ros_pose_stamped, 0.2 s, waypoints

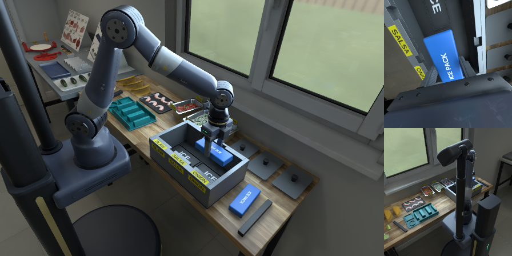R 361 -348 1012, -1 0 -100, 100 0 -1, 54. Base. Camera -155 -737 1565, 58 57 -59, 73 -68 6
pose: {position: {x: 0.3609, y: -0.3480, z: 1.0123}, orientation: {x: -0.708, y: -0.706, z: 0.002, w: 0.001}}
gripper: {position: 0.0543}
base: {forward: 0.0000, left: 0.0000, turn_left: 0.000}

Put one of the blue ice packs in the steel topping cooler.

pose: {position: {x: 0.3609, y: -0.3480, z: 0.9623}, orientation: {x: -0.710, y: -0.704, z: 0.004, w: 0.000}}
gripper: {position: 0.0444}
base: {forward: 0.0001, left: 0.0006, turn_left: 0.000}
